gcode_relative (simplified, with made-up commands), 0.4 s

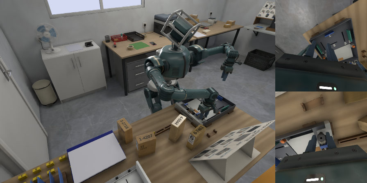R 451 -49 870, 0 0 -100, -7 -100 0, 33. L 297 314 991, 0 0 -100, 76 -65 0, 35. Base. Camera 879 -807 1673, -70 38 -61, 49 87 -2

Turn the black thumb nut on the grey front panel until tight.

T1 G91 G1 X0.0 Y0.0 Z0.0 A0.1 B0.5 C45.6 S32.6
